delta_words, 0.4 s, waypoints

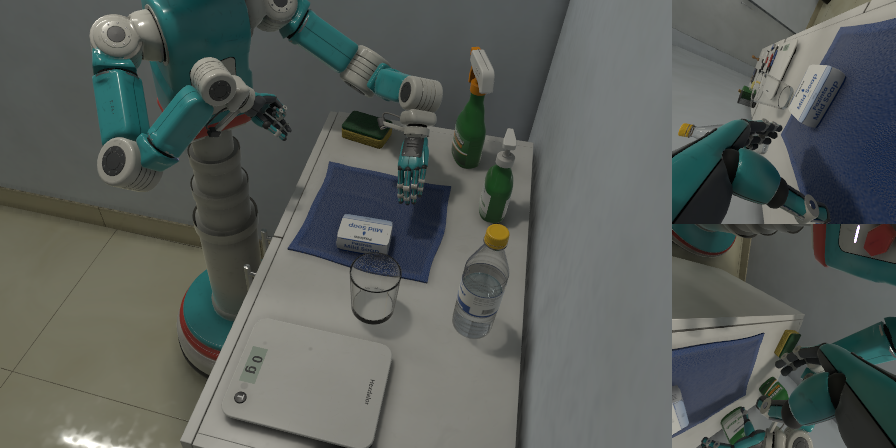R -89 658 851, 73 61 -29, 6 38 92, 30, tips 10 11 82, 15 51 83, 4 50 82, -7 27 44, -14 26 39. L 134 735 795, 11 98 -17, 30 13 95, 63, tips 10 12 79, 14 -73 80, 2 -74 81, -9 -74 78, -19 -72 65. Camera 809, 0 72 69, 100 -1 0

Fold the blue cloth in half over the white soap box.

R right 58 down 80 away 76 tipaway 22 cw 15 tipleft 8 open 1t500500500i500500500m500500500r500500500l500500501 L right 50 down 13 away 73 tipnear 7 ccw 2 tipright 23t500500500m500500500r500500500l500499500
